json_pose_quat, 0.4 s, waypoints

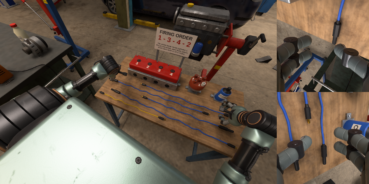R 569 -198 140, 54 17 -83, 82 13 56, 31, tips 0 -25 145, 12 24 147, -12 24 147. L 472 464 139, 43 38 -82, -85 -13 -51, 32, tips 0 25 145, 12 -24 147, -12 -24 147. Base. Camera 112 40 695, 47 31 -83, 55 -83 0
{"right": {"position": [0.569, -0.198, 0.140], "rotation": [0.157, 0.612, 0.734, 0.249], "gripper": 0.031, "thumb": [0.000, -0.025, 0.145], "index": [0.012, 0.024, 0.147], "middle": [-0.012, 0.024, 0.147]}, "left": {"position": [0.472, 0.464, 0.139], "rotation": [0.295, -0.750, 0.589, -0.054], "gripper": 0.032, "thumb": [0.000, 0.025, 0.145], "index": [0.012, -0.024, 0.147], "middle": [-0.012, -0.024, 0.147]}, "base": [0.000, 0.000, 0.000]}

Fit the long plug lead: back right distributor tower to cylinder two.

{"right": {"position": [0.577, -0.171, 0.056], "gripper": 0.032, "index": [0.012, 0.023, 0.147], "middle": [-0.012, 0.023, 0.147]}, "left": {"position": [0.475, 0.493, 0.058], "rotation": [0.294, -0.750, 0.589, -0.053], "thumb": [0.000, 0.025, 0.146]}}
